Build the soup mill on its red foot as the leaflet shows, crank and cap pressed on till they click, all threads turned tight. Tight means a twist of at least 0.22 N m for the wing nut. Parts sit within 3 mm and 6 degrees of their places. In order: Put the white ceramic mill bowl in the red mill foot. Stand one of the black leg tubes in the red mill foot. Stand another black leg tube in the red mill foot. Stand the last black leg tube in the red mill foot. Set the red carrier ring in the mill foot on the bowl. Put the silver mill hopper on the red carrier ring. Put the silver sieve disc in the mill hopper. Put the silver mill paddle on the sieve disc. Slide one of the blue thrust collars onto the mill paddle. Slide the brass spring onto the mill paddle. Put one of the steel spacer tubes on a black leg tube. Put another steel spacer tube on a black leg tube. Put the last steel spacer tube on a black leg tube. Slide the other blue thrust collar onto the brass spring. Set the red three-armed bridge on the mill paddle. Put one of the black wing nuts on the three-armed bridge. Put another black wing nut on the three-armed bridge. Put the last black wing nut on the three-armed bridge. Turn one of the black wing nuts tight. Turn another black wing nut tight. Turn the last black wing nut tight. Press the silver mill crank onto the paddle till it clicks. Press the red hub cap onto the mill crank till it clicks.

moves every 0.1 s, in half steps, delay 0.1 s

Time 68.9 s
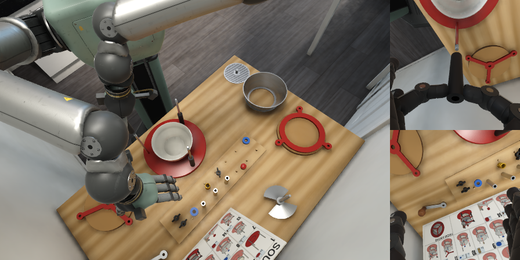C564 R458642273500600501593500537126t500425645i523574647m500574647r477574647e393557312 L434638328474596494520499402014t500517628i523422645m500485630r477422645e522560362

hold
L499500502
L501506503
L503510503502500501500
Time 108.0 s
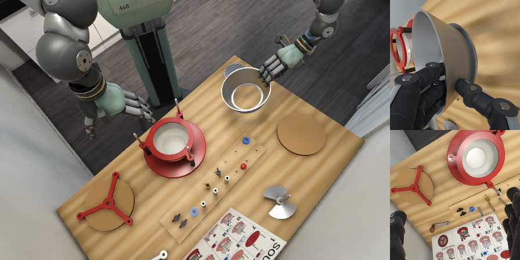C564 R443617315500600500593500537126t500425645i523574647m500574647r477574647e390542373 L549666381437573474568568526000t500508642i523490647m500494647r477491647e574597473

L414444454498502508500e496486467
L417446457e498490468
L417446457496500505500e494490465
L418446455496500507500e492488460
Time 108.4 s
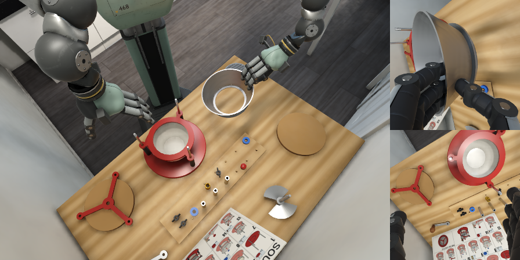C564 R443617315500600500593500537126t500425645i523574647m500574647r477574647e390542373 L533656372435571474567570525000t500508642i523490647m500494647r477491647e574595468

L415444452496502507500
L414446454496502505500
L414450454496502505500t500472483i500525486r500523488
L413460451498500508500
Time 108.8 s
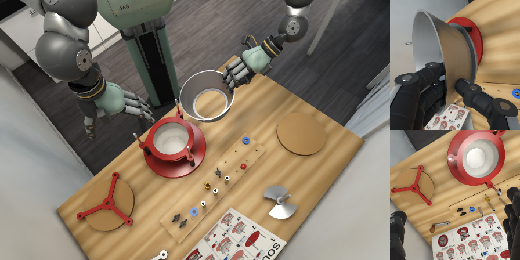C564 R443617316500600500593500537126t500425645i523574647m500574647r477574647e390542373 L513643360432568474564573523000t500508642i523490647m500494647r477491647e571591455

L409470450498500508500
L407484450496500507500e473500433
L407496450496502507500e468502429
L418510455
